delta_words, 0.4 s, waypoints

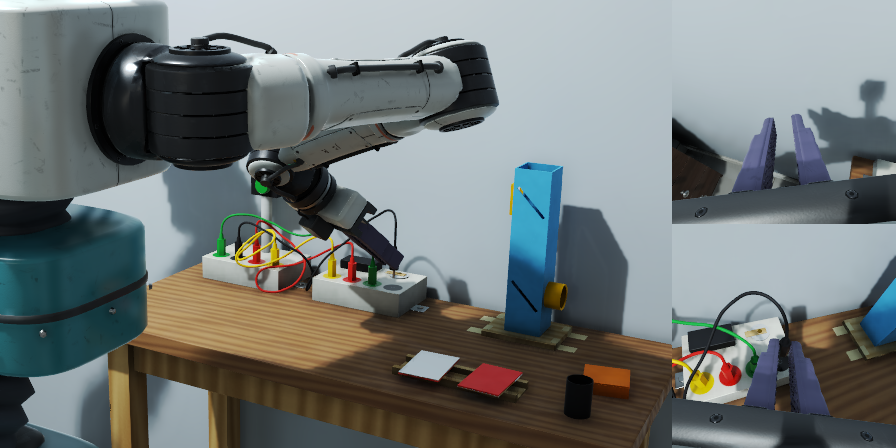R 83 407 1347, 61 64 46, 60 1 -80, 13. L -365 167 1571, 6 65 76, 100 1 -9, 20. Base. Camera 493, 1 26 97, 100 -2 0

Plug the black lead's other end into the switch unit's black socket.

R down 6 tipaway 0 close 13 L right 0 tipaway 0 B500500500
